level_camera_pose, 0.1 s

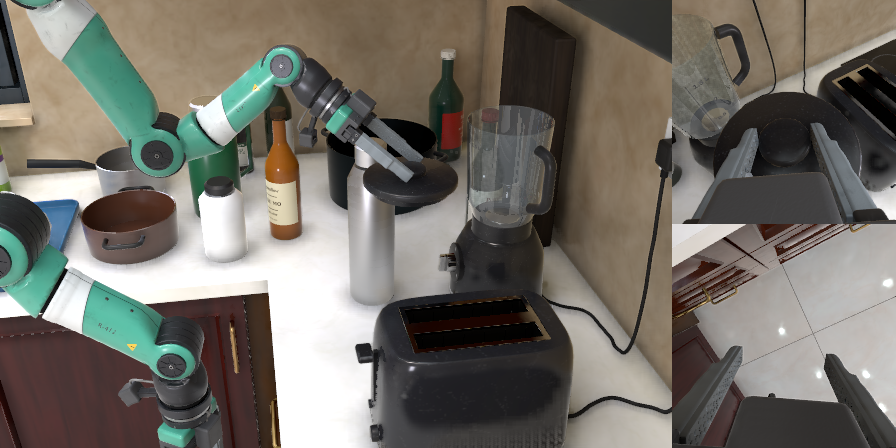R -214 812 726, 0 100 0, -41 0 -91, 80. L 99 475 1044, 76 59 -26, -32 0 -95, 51. Base. Camera 799, -1 48 88, 100 3 0
R446703432500600500459500409080 L525619511576559474468500405051 B500500500

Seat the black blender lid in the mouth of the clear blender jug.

L533603516577559474468500405041
